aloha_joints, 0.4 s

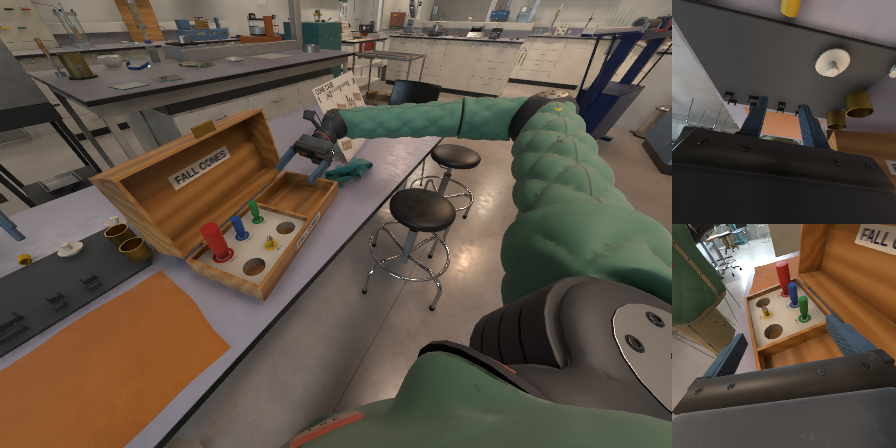R joints 101 60 -107 105 164 -70 -92, 673 -208 143, -41 84 -36, 90 43 0, 110. L joints 115 54 -123 86 129 -99 49, 758 433 107, -48 -20 -86, 39 -92 0, 44. Torso joints 450. Base. Head -29 43. Camera 134 -40 465, 64 -35 -68, -48 -88 0
[2.008, 0.939, -2.146, 1.497, 2.247, -1.735, 0.850, 0.40, 1.762, 1.056, -1.865, 1.831, 2.855, -1.229, -1.606, 1.00, 0.450, 0.000, 0.000, 0.000, -0.501, 0.744]

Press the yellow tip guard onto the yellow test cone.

[1.880, 0.832, -2.140, 1.210, 2.256, -1.814, 0.657, 0.40, 1.763, 1.057, -1.865, 1.833, 2.856, -1.229, -1.605, 1.00, 0.449, 0.000, 0.000, 0.000, -0.501, 0.744]
